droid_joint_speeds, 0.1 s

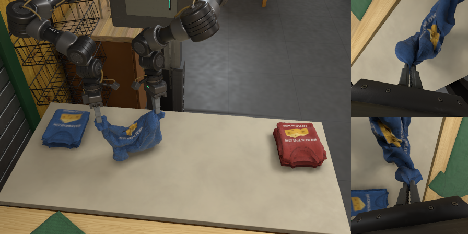R joints 91 25 -109 109 -64 -19 57, 525 -145 265, 26 9 -96, 88 40 27, 6. L joints 98 -1 -120 115 -70 -16 151, 443 68 265, 25 10 -96, -77 -59 -26, 5. Torso joints 938. Base. Camera 1445 298 1205, -71 -11 -69, -15 99 0

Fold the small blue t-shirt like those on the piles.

[0.13, -0.04, 0.10, 0.14, -0.13, -0.14, 0.45, 0.94, 0.23, 0.15, -0.01, 0.17, -0.07, -0.08, -0.41, 1.00, 0.003, 0.000, 0.000, 0.00]
